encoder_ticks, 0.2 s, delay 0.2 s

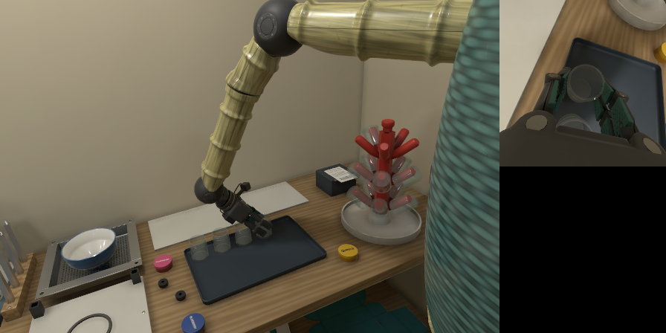R joints 100 -11 9 75 -47 -61 -20, 747 -153 51, -21 -61 -76, -95 33 0, 50. Torso joints 820. Camera 72 430 673, 70 -58 -42, -67 -74 -9
3191,1921,2154,2905,1516,1351,1817,50,820

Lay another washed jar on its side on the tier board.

3219,1926,2159,2933,1518,1364,1817,41,820
